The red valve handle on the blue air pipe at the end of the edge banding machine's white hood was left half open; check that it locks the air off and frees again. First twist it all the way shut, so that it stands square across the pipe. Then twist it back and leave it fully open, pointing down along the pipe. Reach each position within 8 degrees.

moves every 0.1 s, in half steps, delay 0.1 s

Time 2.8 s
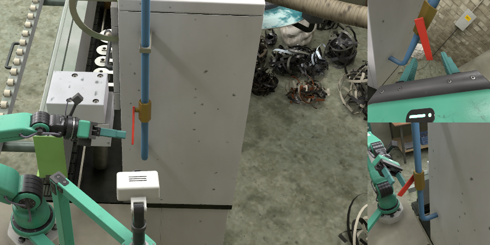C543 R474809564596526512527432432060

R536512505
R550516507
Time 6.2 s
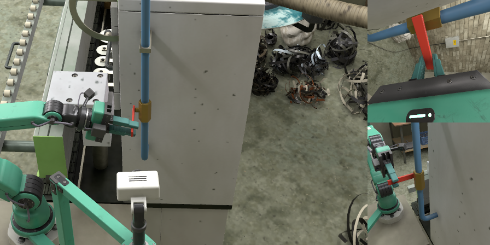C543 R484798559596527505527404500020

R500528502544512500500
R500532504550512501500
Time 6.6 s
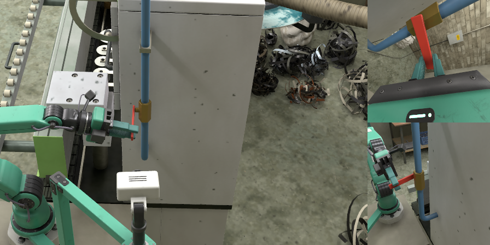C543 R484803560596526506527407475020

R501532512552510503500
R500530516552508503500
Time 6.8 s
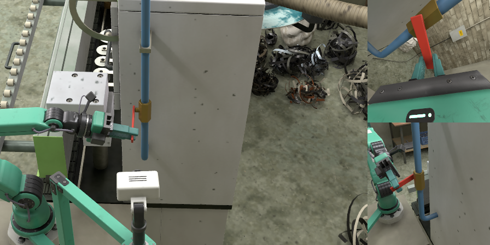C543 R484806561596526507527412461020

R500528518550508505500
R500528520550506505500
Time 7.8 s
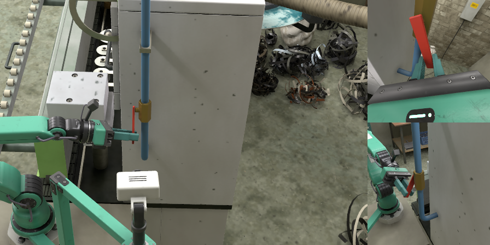C543 R484816571595525519527460413020

R503510536549502513500
R503508536549502513500
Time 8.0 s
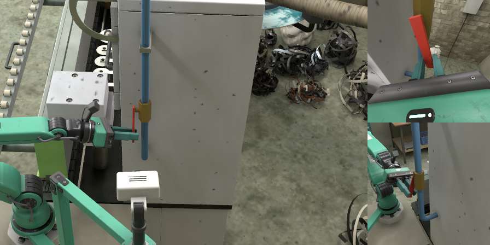C543 R484816573595525521528470409020

R503506536549500513500
R503504532541500512500
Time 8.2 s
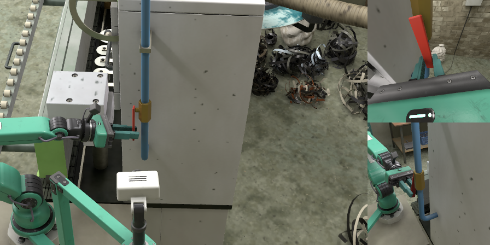C543 R484817576594524525528486405020

R502502526531500509500
R502500516519500508500
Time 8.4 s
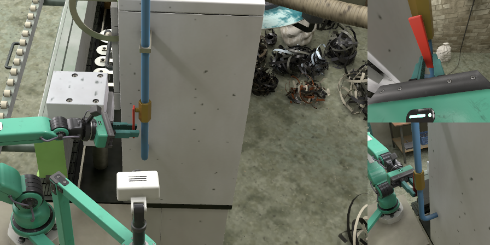C543 R483817578593524526528495404020

R503500510
hold
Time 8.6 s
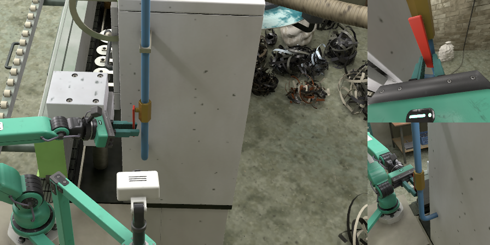C543 R483817579593524528528500404020

hold
R502500504504500502540
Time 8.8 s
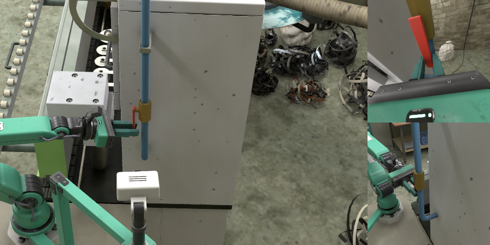C543 R483817579593524528528500404020

R500500504
R498498504
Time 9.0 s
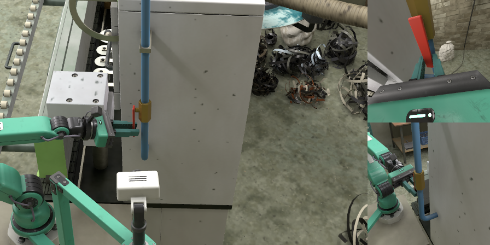C543 R483817579593524528528500404020

R494498501
R476494496
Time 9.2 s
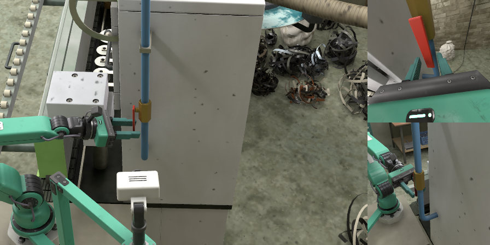C543 R483817580593524528528501404052

R457490488
R435482482
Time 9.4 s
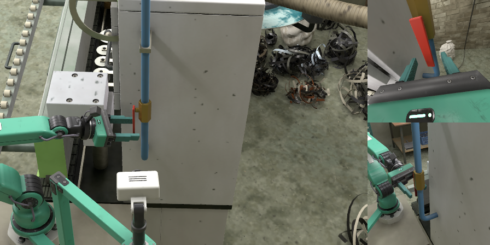C543 R482817579593525528528502404060

R424480477
R422480477
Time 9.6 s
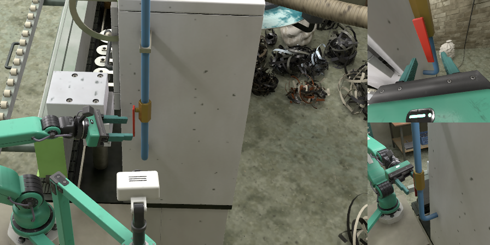C543 R474815577593525528528502404060

R434482480
R457488486
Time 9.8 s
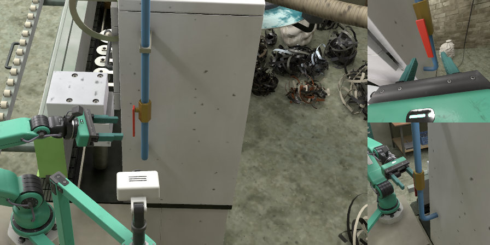C543 R469814575593525528528502404060

R478494494
hold
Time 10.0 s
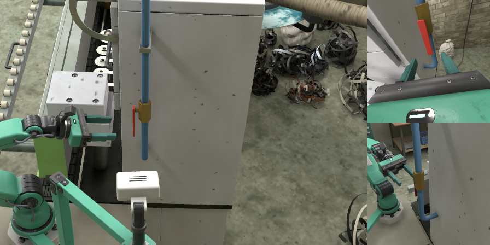C543 R466812574593525528528502404060

hold
hold
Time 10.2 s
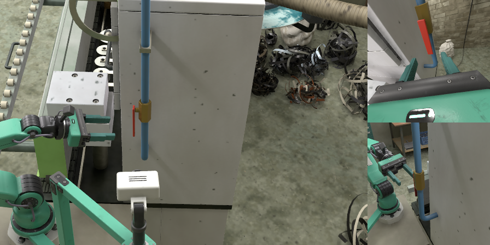C543 R465813574593525528528502404060

hold
hold
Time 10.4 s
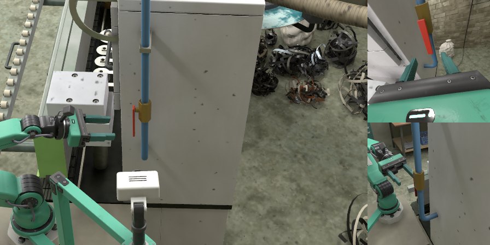C543 R465813574593525528528502404060

hold
hold
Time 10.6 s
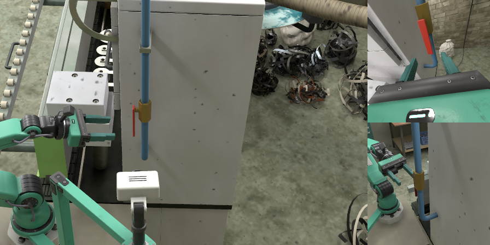C543 R465813574593525528528502404060

hold
hold
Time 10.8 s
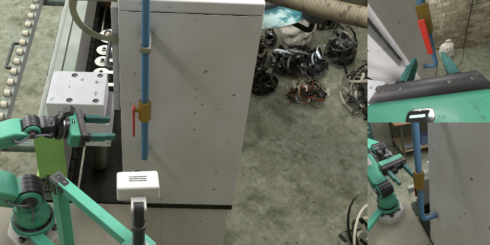C543 R465813574593525528528502404060

hold
hold
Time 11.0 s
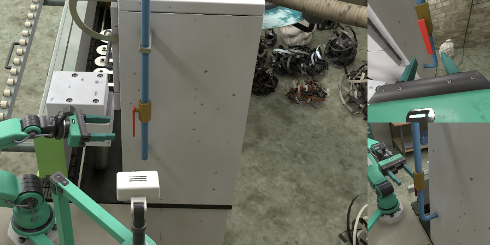C543 R465813574593525528528502404060

hold
hold
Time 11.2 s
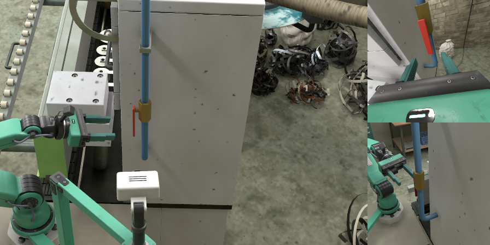C543 R465813574593525528528502404060

hold
hold
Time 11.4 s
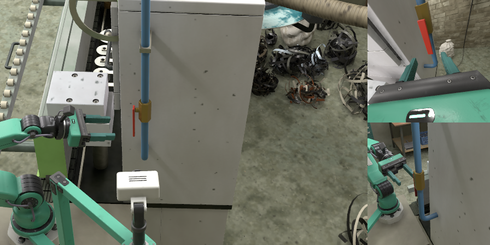C543 R465813574593525528528502404060

done
